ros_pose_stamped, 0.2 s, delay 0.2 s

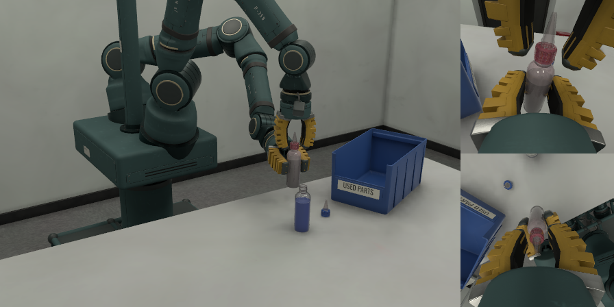R 190 -514 161, 0 0 -100, -91 42 0, 31. L 191 -513 102, -25 -95 -17, -97 26 0, 29. Camera -581 -1469 584, 50 80 -35, 85 -53 -1
right_pose: {position: {x: 0.1901, y: -0.5140, z: 0.1606}, orientation: {x: -0.538, y: 0.843, z: 0.000, w: 0.000}}
right_gripper: {position: 0.0315}
left_pose: {position: {x: 0.1910, y: -0.5125, z: 0.1019}, orientation: {x: 0.468, y: -0.607, z: 0.390, w: 0.511}}
left_gripper: {position: 0.0287}

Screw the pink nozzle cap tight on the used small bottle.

right_pose: {position: {x: 0.1901, y: -0.5141, z: 0.1607}, orientation: {x: -0.549, y: 0.836, z: 0.000, w: 0.000}}
right_gripper: {position: 0.0000}
left_pose: {position: {x: 0.1911, y: -0.5125, z: 0.1020}, orientation: {x: 0.469, y: -0.606, z: 0.390, w: 0.510}}
left_gripper: {position: 0.0053}
